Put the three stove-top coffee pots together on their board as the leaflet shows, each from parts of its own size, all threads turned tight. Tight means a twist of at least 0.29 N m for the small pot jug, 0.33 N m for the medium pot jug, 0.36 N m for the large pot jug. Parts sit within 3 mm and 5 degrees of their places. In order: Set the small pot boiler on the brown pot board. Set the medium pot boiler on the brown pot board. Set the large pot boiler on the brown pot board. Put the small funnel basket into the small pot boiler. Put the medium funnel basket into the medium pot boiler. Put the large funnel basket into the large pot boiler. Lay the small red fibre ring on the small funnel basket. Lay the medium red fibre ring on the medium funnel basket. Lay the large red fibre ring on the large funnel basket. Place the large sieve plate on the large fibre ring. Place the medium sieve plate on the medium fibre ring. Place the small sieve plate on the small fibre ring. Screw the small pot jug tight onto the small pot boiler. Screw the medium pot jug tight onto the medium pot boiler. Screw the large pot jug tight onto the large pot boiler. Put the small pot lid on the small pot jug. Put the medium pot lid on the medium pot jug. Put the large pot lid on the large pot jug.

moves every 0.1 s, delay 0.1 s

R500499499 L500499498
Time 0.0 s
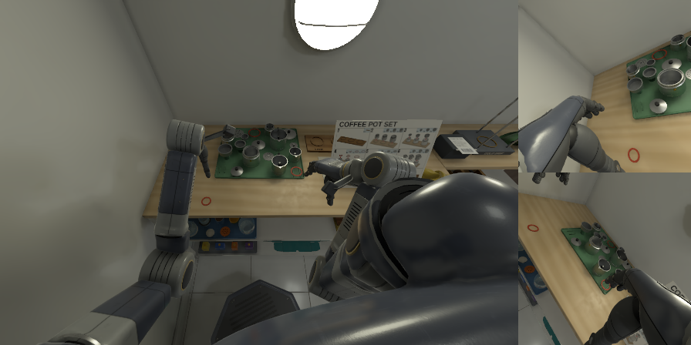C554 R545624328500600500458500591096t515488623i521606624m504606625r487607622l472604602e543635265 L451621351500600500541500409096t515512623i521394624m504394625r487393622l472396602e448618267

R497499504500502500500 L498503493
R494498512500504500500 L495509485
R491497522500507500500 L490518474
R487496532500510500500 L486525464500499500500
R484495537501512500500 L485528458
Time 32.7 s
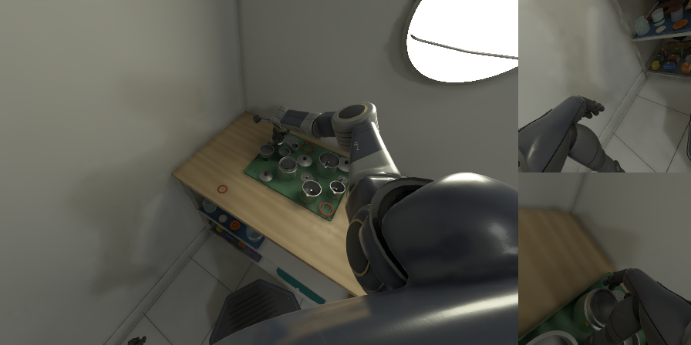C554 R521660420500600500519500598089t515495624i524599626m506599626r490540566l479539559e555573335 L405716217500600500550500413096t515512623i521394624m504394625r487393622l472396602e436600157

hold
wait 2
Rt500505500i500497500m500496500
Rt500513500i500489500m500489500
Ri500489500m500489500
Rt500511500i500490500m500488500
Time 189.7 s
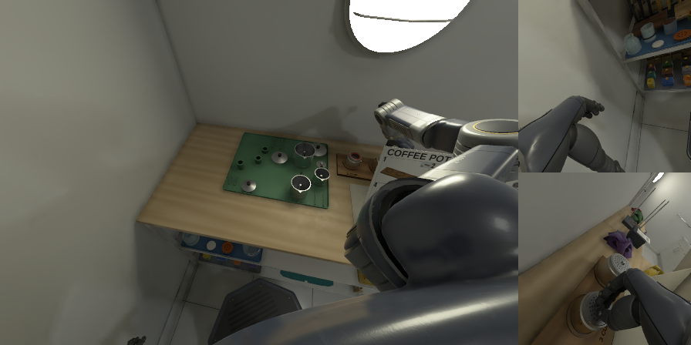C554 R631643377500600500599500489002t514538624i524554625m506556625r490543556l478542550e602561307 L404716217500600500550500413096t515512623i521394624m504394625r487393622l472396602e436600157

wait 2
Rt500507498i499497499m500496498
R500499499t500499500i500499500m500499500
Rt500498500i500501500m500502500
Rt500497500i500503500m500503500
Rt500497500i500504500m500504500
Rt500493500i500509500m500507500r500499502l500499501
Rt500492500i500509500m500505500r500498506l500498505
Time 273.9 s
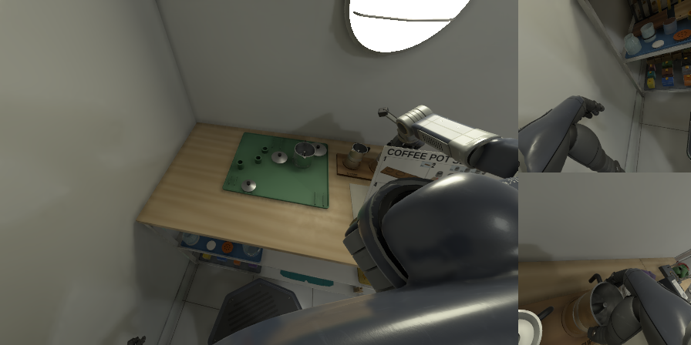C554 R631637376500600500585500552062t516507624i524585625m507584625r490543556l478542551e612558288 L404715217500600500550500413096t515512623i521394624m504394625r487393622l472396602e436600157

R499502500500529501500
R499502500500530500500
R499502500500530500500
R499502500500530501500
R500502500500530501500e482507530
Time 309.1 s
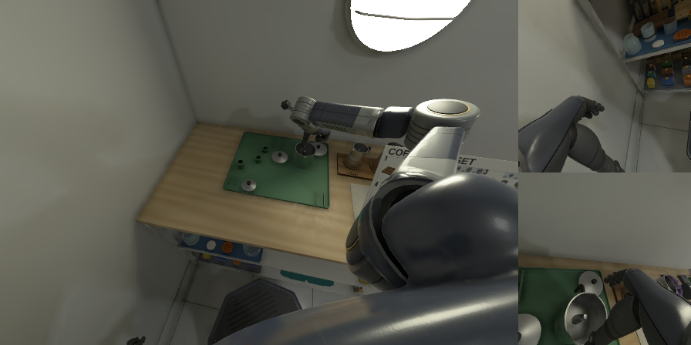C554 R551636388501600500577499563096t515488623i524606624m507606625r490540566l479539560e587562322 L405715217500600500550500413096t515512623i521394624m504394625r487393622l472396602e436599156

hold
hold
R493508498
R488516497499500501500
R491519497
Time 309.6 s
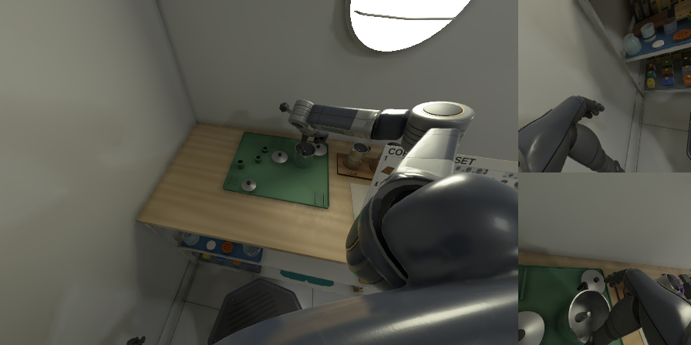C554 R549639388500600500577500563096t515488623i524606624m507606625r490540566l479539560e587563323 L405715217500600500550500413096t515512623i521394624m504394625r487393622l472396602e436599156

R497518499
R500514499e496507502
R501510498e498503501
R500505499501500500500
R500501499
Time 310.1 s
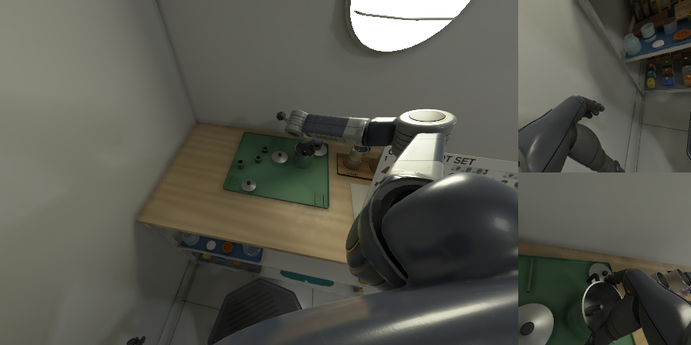C554 R548647388500600500577500563096t515487622i524606624m507606625r490540566l479539560e584568324 L405715217500600500550500413096t515512623i521394624m504394625r487393622l472396602e436599156

hold
Rt501502501
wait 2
Rt500502500
R501499500
Rt500501500
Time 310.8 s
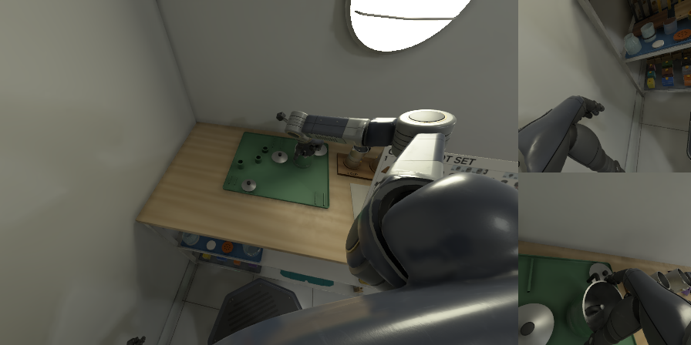C554 R548647388500600500577500563096t515489623i524606624m507606625r490540566l479539560e584568324 L405715217500600500550500413096t515512623i521394624m504394625r487393622l472396602e436599156

Rt500499500
Rt500498500
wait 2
Ri500497501m500498500
Ri500492501m500495500
Ri500492501
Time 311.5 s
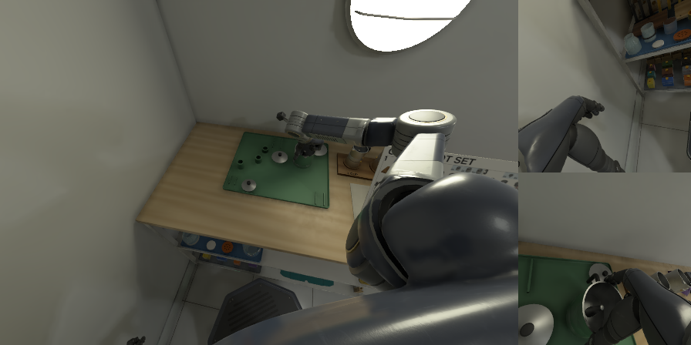C554 R548647388500600500577500563096t515487623i524604625m507605625r490540566l479539560e584568324 L405715217500600500550500413096t515512623i521394624m504394625r487393622l472396602e436599156

Ri500494500m500495500
Ri500495500m500495500
Ri500495500m500495500
Ri500495500m500495500
Ri500495500m500495500
Ri500499500m500495500
R500500499m500495500
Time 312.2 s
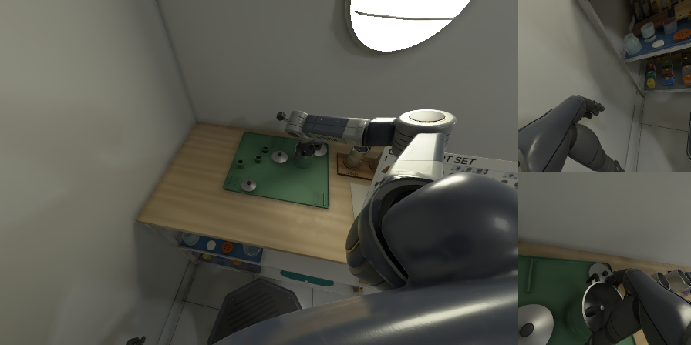C554 R548647388500600500577500563091t515487623i524592625m506594625r490540566l479539560e584568324 L405715217500600500550500413096t515512623i521394624m504394625r487393622l472396602e436599156

Ri500501500m500495500
Rt500504501i500498500m500499500
Rt500521504i499489500m500491499r500500498l500501498
Rt501539504i499480500m500483498r500500497l501500497
Rt501547501i498476499m499477496l501501497
Ri498475499m499477496r500500497l501501497
Rt501544500i498470497m500472494r500500497
Rl500500498
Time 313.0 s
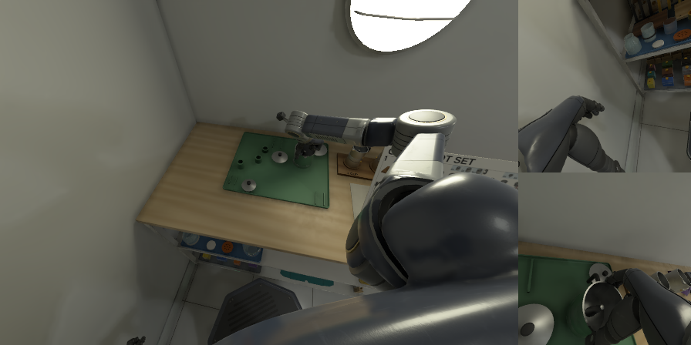C554 R548647388500600500577500563079t515497625i524592625m506591625r490540563l479540556e584568324 L405715217500600500550500413096t515512623i521394624m504394625r487393622l472396602e436599157

Rr500500497l500500498
hold
R500492499r500501497l500501498
R500481499
R501466500e504480499
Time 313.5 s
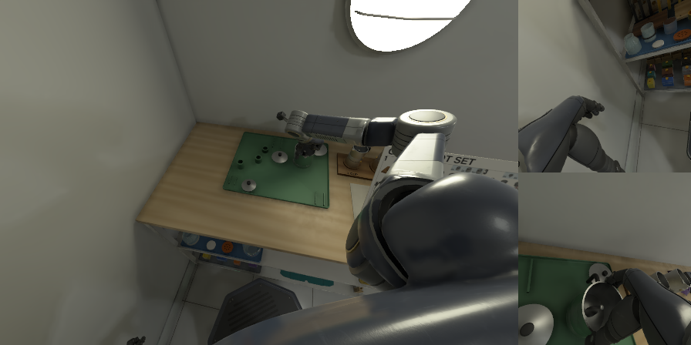C554 R548646388500600500577500563080t515496625i524591625m506591625r490541559l479540553e585568324 L405715217500600500550500413096t515512623i521394624m504394625r487393622l472396602e436599156

R501453499r499501498l500501498e506473498
R510452501e511475492
R524461503500501500500e513479489
R537471506500503500500e516483485
R545479507500503500500e518490483
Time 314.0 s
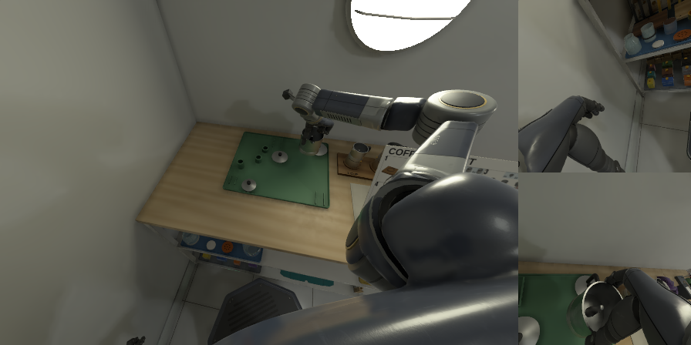C554 R553624389500600500578500563080t515496625i524591625m507591625r490542556l478542551e590556320 L405714217500600500550500413096t515512623i521394624m504394625r487393622l472396602e437599156

R549483507500503500500e518494482
R550486505500503500500e517493481
R550487502500503500500t502543500r500501500e515494482
R550486501501503500500e515496481
R550488499501503500500e513498483
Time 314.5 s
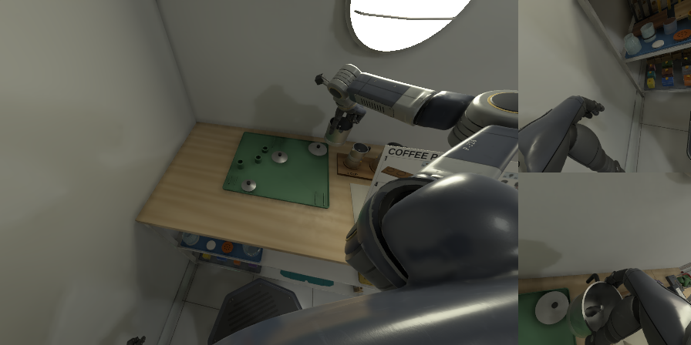C554 R579616392500600499581500558080t515496625i524591625m507591625r490542556l478542551e599552310 L404715217500600500550500413096t515512623i521394624m504394625r487393622l472396602e436599156

R551489497500503500500e512496482
R551490496500503500500e511496482
R550490494501503499500e510498484
R549491492501503499500e509499485
R550492490500503500500e508501486
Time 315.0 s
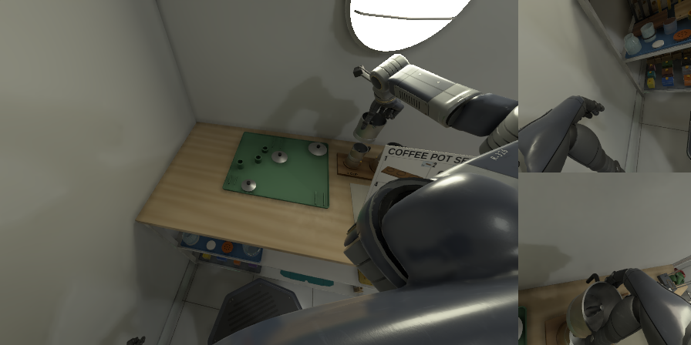C554 R607611391500600500585500553080t515496625i524591625m507591625r490543556l478542551e605550301 L404715217500600500550500414096t515512623i521394624m504394625r487393622l472396602e436599156

R550493488500503500500t503542500m499473495e508503485
R549494486501503500500e508503486
R549495484501503499500e507502487
R548496482500503499500e505501488
R547498481500503500500e505505489
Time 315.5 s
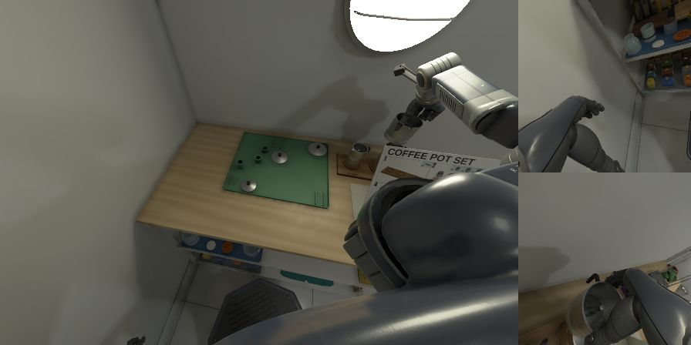C554 R635608385500600500587500548079t516496625i524591625m506590626r490543556l478542551e609552293 L404715217500600500550500413096t515512623i521394624m504394625r487393622l472396602e436600156

R547499480501504500500e505507490
R545504478501504499500e505506492
R544508476500503499500e504509492
R538513479500502500500e502510494
R529520482500502500500
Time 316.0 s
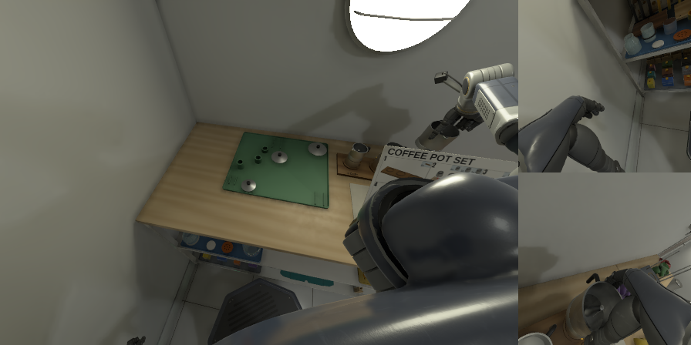C554 R659609375500600500590500543079t516496625i524591625m506590626r490543556l478542551e612555288 L404715217500600500550500413096t515512623i521394624m504394625r487393622l472396602e436600156

R517522489t501541500
R506521495
R500513499
hold
hold
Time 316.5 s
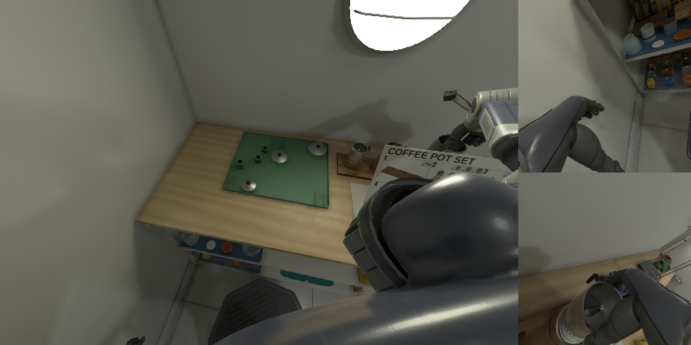C554 R670621369500600500591500541079t516496625i524591625m506590626r490543556l478542551e612561287 L404714217500600500550500413096t515512623i521394624m504394625r487393622l472396602e436599156

hold
Rt500541500
R498498500
hold
R498498499
hold
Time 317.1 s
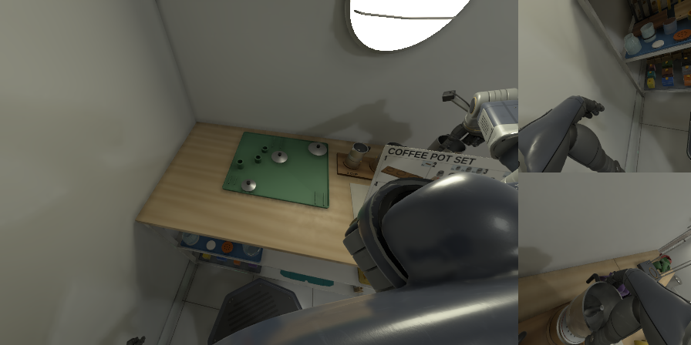C554 R670621369500600500591500541079t515496625i524591625m506590626r490543556l478542551e612561287 L404714217500600500550500413096t515512623i521394624m504394625r487393622l472396602e436599156

R499498499
hold
R498499499
R493501498
R490504497
R491506497
R494507497t500540501i497470497m500473495
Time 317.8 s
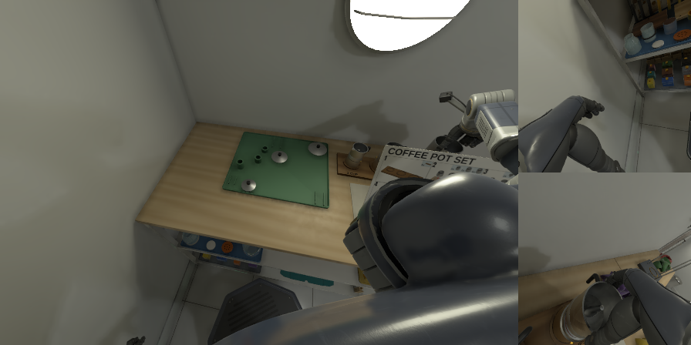C554 R667622369500600500591500541079t515496625i524591625m506590626r490543556l478542551e612561285 L404714217500600500550500413096t515512623i521394624m504394625r487393622l472396602e436599156

R497507498
R499505499
R499503500
R499501499
hold
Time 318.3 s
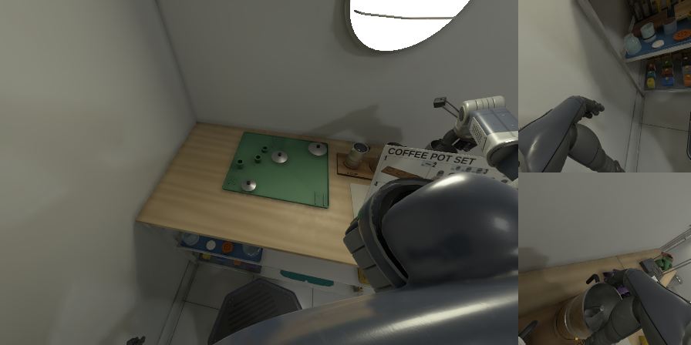C554 R666626368500600500591500541081t514494624i523590625m506589626r490543556l478542551e613563284 L404714217500600500550500413096t515512623i521394624m504394625r487393622l472396602e436599156

hold
R499501499
R499502499500502500500
R499502498500511500500
R499502498500521500500e495496519
R499503499500526500500
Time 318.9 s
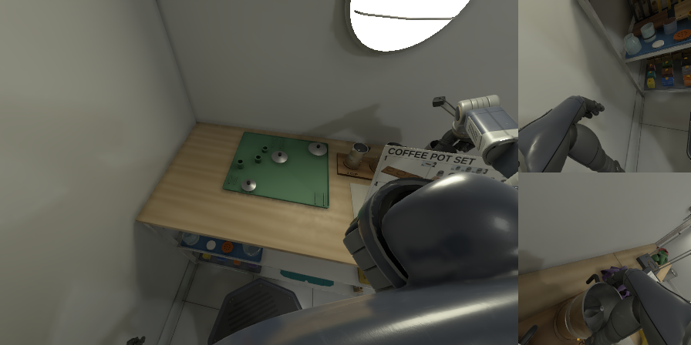C554 R666626369500600500595500531081t514494624i523590625m506589626r490543556l478542551e612563286 L404715217500600500550500413096t515512623i521394624m504394625r487393622l472396602e436599157

R499502499500527500500
R499502498500526500500
R499502498499524500500
R499498499499516500500
R499495499500504500500
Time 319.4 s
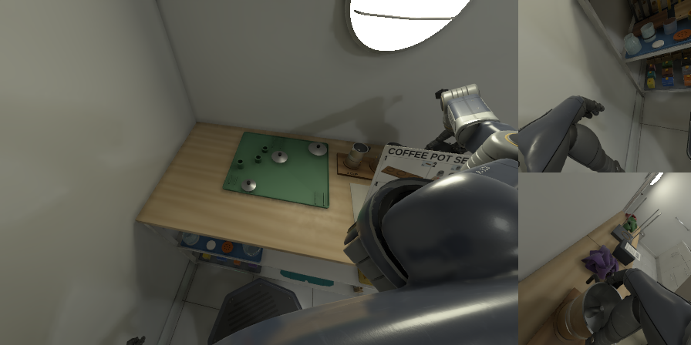C554 R666626368500600500599500486081t513494624i523590626m506589626r490543556l478542551e606563300 L404715217500600500550500413096t515512623i521394624m504394625r487393622l472396602e436599156

R499495499500488500500
R500495499500476500500t503541501i498472497m500475495e514493471
R500496498501471499500e516495468
R500496499501470499500e513498470
R499497500500469500500e509502472
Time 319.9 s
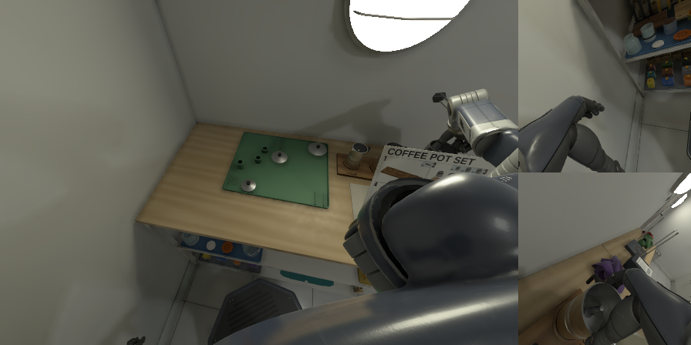C554 R666626368500600500598500519080t514494624i523589626m506589626r490543556l478542551e610562292 L404715217500600500550500413096t515512623i521394624m504394625r487393622l472396602e436599157

R499496500500469500500
R499498500501470500500
R499497500501470500500
R499498499500470500500
R499497499500470500500
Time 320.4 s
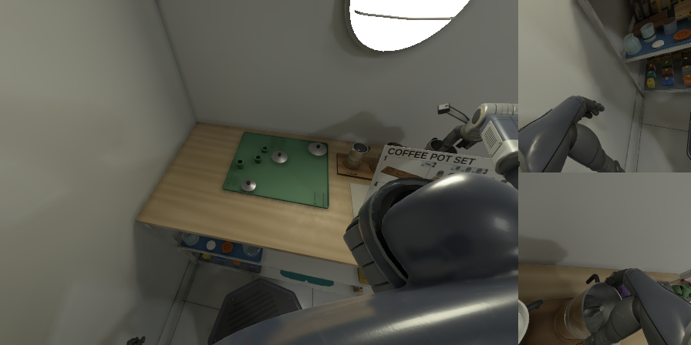C554 R666625369500600500571500570080t514494625i523589626m506589626r490543556l478542551e614566280 L404715217500600500550500413096t515512623i521394624m504394625r487393622l472396602e436599156

R499498500501469500500
R499498500501471500500
R498502499500482500500
R498504500500496500500e499500504
R499503498500512500500e503496494
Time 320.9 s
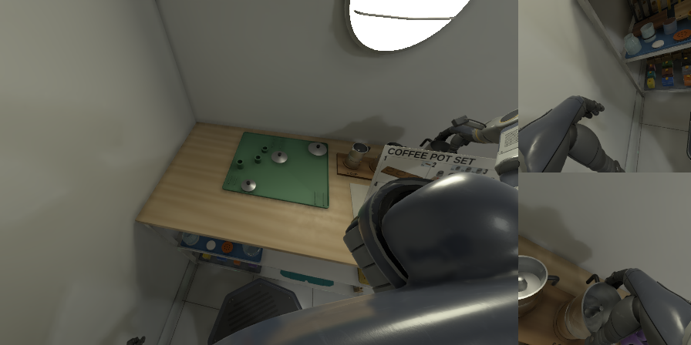C554 R666626369500600500535500594080t515494625i523589626m506589626r490543556l478542551e612572282 L404715217500600500550500413096t515512623i521394624m504394625r487393622l472396602e436599156

R500503498500524500500
R500503498500529500500
R500503498499530500500
R499503498499530499500e500485505
R499503498500530499500
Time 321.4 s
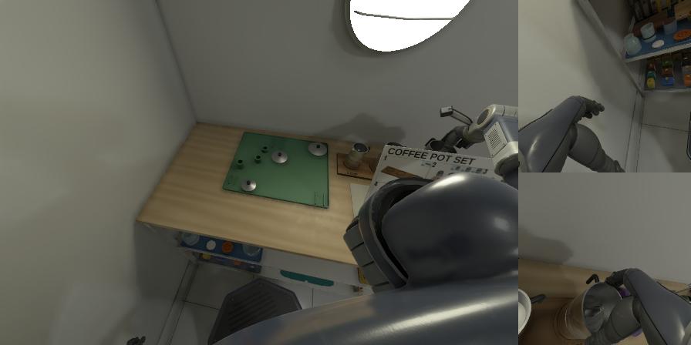C554 R666626369499600500568500573080t514495624i524589626m506589626r490543556l478542551e614567280 L404715217500600500550500413096t515512623i521394624m504394625r487393622l472396602e436599157

R499503498500530500500
R499503498500531500500
R499503498499531499500e492494525
R499503498499530499500
R499503498499530500500
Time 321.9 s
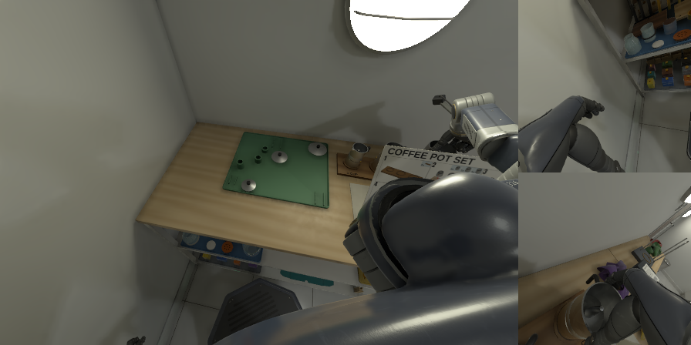C554 R666626369500600500598500520080t514495624i524589626m506589626r490543556l478542551e611562289 L404715217500600500550500413096t515512623i521394624m504394625r487393622l472396602e436599157

R499502498499528500500
R498499499499518499500
R498495499500505499500
R499495499500489499500e508495487
R501496499500476499500e513493472
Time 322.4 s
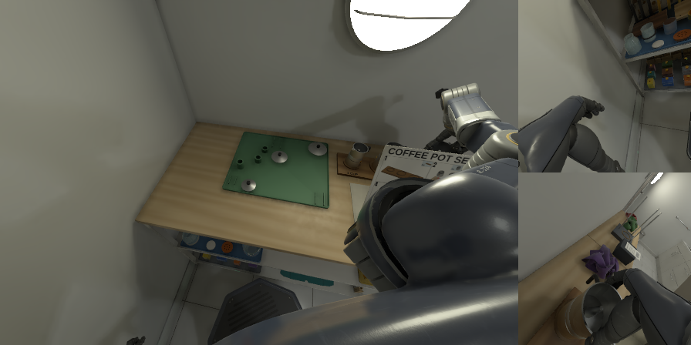C554 R666626368500600500600500491080t514494624i524589626m506589626r490543556l478542551e606562299 L404714217500600500550500413096t515512623i521394624m504394625r487393622l472396602e436599156

R500496498500471500500
R499496498501471500500
R499497499501471500500
R500498500500471500500
R500497500500471500500e504506483
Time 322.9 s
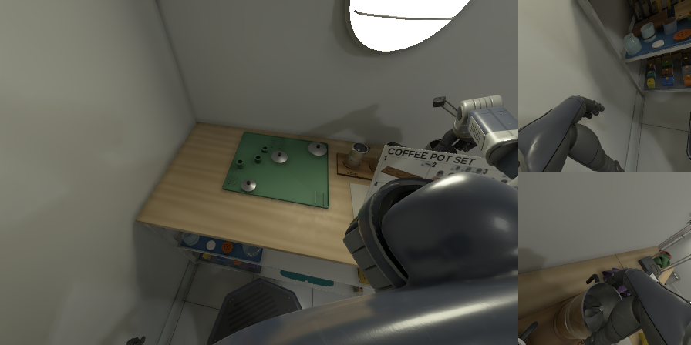C554 R666626368500600500590500544080t514494624i524589626m506589626r490543556l478542551e612562285 L404715217500600500550500413096t515512623i521394624m504394625r487393622l472396602e436599156

R499497500501470500500
R499498499501470500500
R499498499500471500500
R499498499500471500500
R498498500501472500500
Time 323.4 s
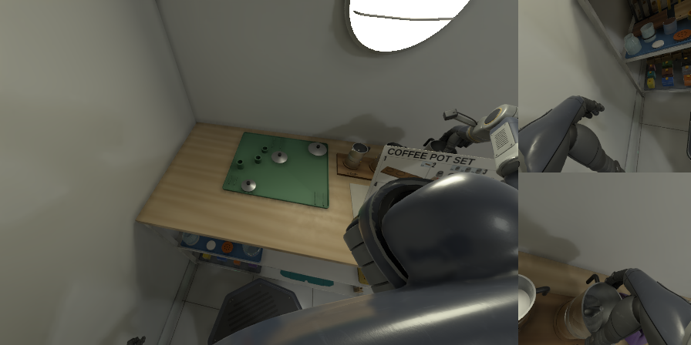C554 R666626369500600500553500585080t514494624i524589626m506589626r490543556l478542551e613569279 L404715217500600500550500413096t515512623i521394624m504394625r487393622l472396602e436600157

R498502500501482499500
R499504499500494499500
R499503498
hold
hold
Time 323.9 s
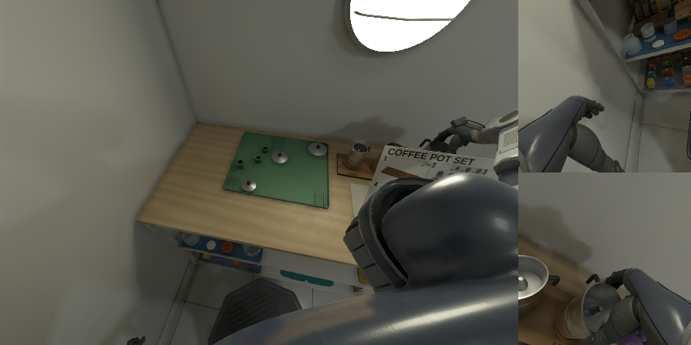C554 R666626369500600500534500594080t515494625i524589626m506589626r490543556l478542551e613572282 L404715217500600500550500413096t515512623i521394624m504394625r487393622l472396602e436600157

R500503498
R500503498500502500500
R500503498500512500500e503496491
R500503497500524500500
R499503497500529500500
R499503498500530500500
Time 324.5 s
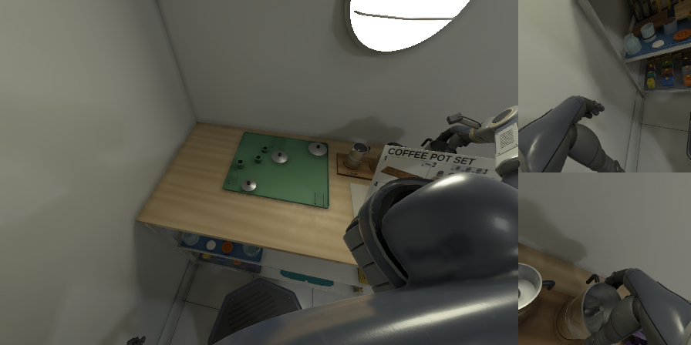C554 R666626369500600500550500586080t514494624i524589626m506589626r490543556l478542551e613570280 L404715217500600500550500413096t515512623i521394624m504394625r487393622l472396602e436600157

R499503498499530500500e500485507
R499503498499530500500
R499503498500531500500t502541501i497471497m501475495
R499503498500531500500
R499503498499530500500e492496526
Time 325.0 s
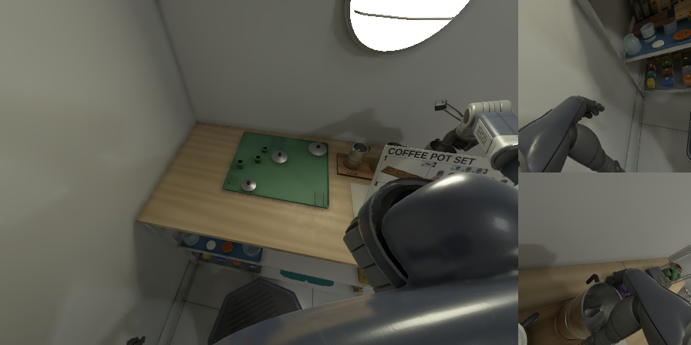C554 R666626369500600501589500546080t514494624i524589626m506589626r490543556l478542551e613563284 L404715217500600500550500413096t515512623i521394624m504394625r487393622l472396602e436599157

R499503498499530500500
R498503498499531499500
R498502498499529499500
R498499498499518500500
R499495499500504500500
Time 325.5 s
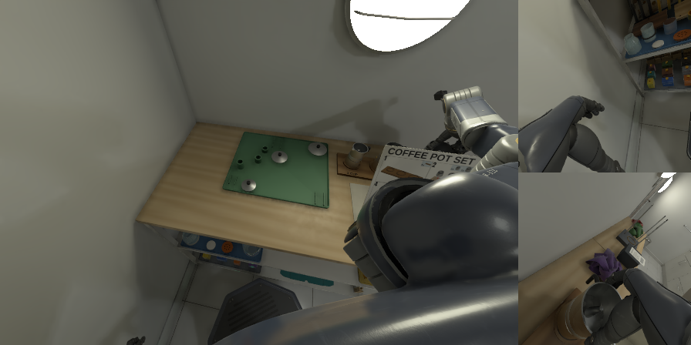C554 R666626368500600500600500493080t514494624i524589626m507589626r490543556l478542551e607563299 L404715217500600500550500413096t515512623i521394624m504394625r487393622l472396602e436599157

R499495500500488499500e508494487
R500496499500477499500e513494475
R500496497500472500500e514495470
R500496498501470500500
R499497499501470500500
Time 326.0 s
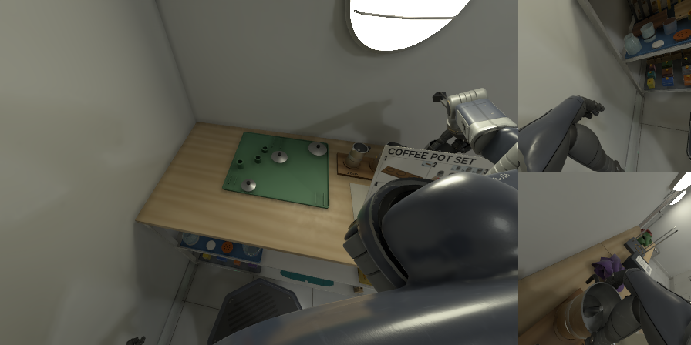C554 R666625368500600499599500517080t514494624i523589626m507589626r490543556l478542551e610560291 L404714217500600500550500413096t515512623i521394624m504394625r487393622l472396602e436599156

R499497500501471500500
R499498500500471500500
R499498500500471500500e502510487
R499497499501471500500
R499498499501471500500
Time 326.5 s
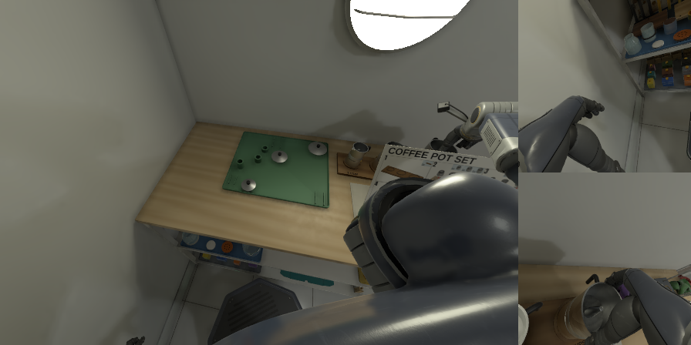C554 R666625369500600500574501567080t514494624i523589626m507589626r490543556l478542551e614565280 L404714217500600500550500414096t515512623i521394624m504394625r487393622l472396602e436599156

R499498499500470500500t503541501
R499498500500472499500
R498502500500482499500
R498504499500496500500
R499503498500512500500e502497492
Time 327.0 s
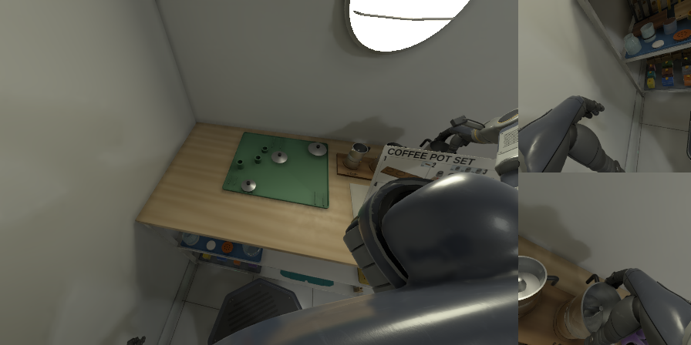C554 R666626369500600500535500594080t516494625i523589626m507589626r490543556l478542551e612572282 L404715217500600500550500413096t515512623i521394624m504394625r487393622l472396602e436600156

R500503498500524500500
R500503498500529500500
R499503499500530500500e502486500
R499503499500530500500
R499503499500530500500
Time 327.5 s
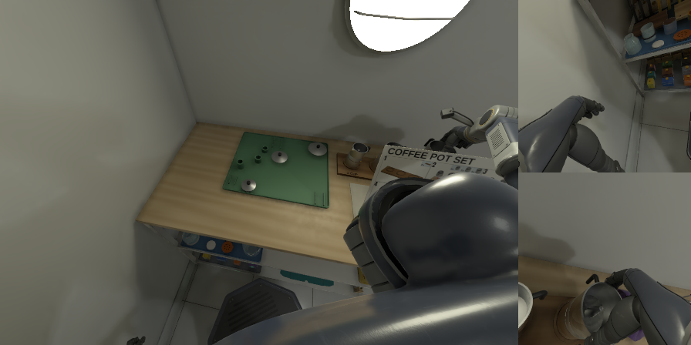C554 R666626369500600500568500573080t515494625i523589626m507589626r490543556l478542551e614567280 L404715217500600500550500413096t515512623i521394624m504394625r487393622l472396602e436599157

R498503499500530499500e497489517
R498503498500530499500
R499503498500530500500
R499503499499531500500
R498503499499531499500
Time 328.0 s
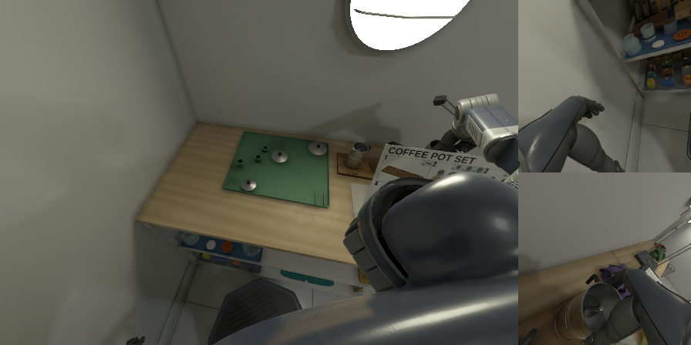C554 R666626368499600501597500526080t515494625i523589626m507589626r490543556l478542551e612561289 L404714217500600500550500413096t515512623i521394624m504394625r487393622l472396602e436599156

R498502499499528499500e484502532
R498499499500517499500
R498495500500504499500
R499495500500489500500
R501496499500477499500
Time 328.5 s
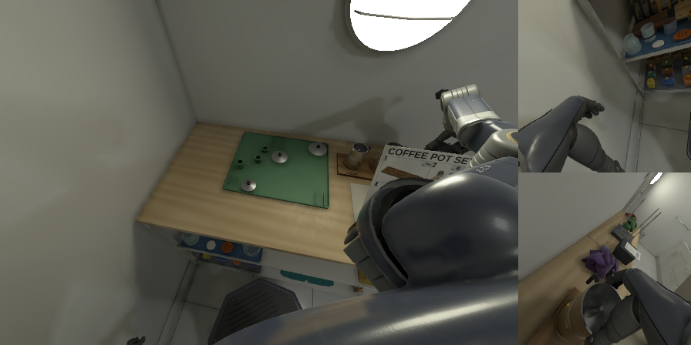C554 R666626368500600500599500489080t515494625i523589626m507589626r490543556l478542551e607562299 L404715217500600500550500413096t515512623i521394624m504394625r487393622l472396602e436599156

R501497498500472499500e513495470
R499496499500471500500
R499497499500470500500
R499498500501470500500
R500498500501471500500
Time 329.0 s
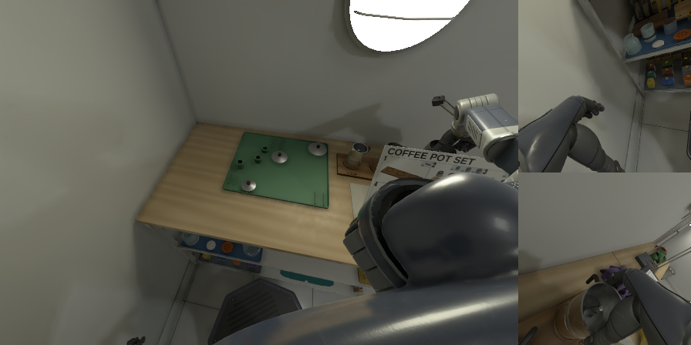C554 R666626368500600499592500539080t516494625i523589626m507589626r490543556l478542551e612561285 L404715217500600500550500413096t515512623i521394624m504394625r487393622l472396602e436600156

R499497500501471500500
R499497499500471500500e501512491
R499497499500471500500t501542501i498472497m499476495
R499498499500470500500
R499499499501472500500
